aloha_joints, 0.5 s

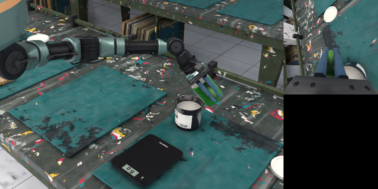R joints 1 73 82 54 91 49 87, 585 -417 993, 16 -63 -76, -65 51 -56, 14. Torso joints 665. Camera -429 -673 1651, 74 41 -54, 48 -88 -1
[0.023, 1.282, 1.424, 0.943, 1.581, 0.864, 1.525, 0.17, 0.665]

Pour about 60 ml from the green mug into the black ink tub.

[-0.153, 1.061, 1.345, 1.116, 1.524, 0.625, 1.768, 0.00, 0.665]
